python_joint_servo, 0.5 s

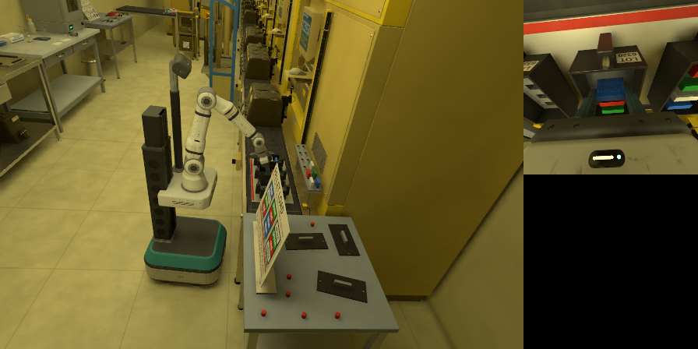R joints -10 5 130 -4 23 7, 499 67 29, 37 3 -93, -10 99 -1, 50. Torso joints 304. Base. Camera 417 -1481 1048, 2 83 -56, 99 4 10
arm.servo_j([-0.167, 0.083, 2.270, -0.075, 0.405, 0.129])
arm.gripper.move(0.050)
torso.move(0.304)
base.move(0.000, 0.000, 0.000)

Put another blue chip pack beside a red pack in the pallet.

arm.servo_j([-0.167, 0.099, 2.282, -0.082, 0.376, 0.135])
arm.gripper.move(0.040)
